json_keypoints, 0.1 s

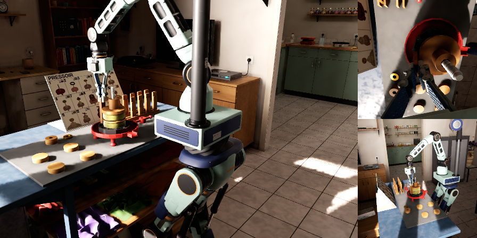R 480 119 998, 0 1 -100, -95 -31 0, 7. Base. Camera -650 911 1363, 61 -72 -33, -76 -65 1
{"arm": {"points": [479.8, 117.8, 1118.2, 492.4, 122.9, 998.3, 467.1, 114.8, 998.2]}, "base": [0.0, 0.0, 0.000]}

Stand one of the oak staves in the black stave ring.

{"arm": {"points": [479.7, 117.9, 1106.2, 489.3, 121.9, 986.2, 470.3, 115.8, 986.2]}, "base": [-0.1, 0.1, 0.000]}
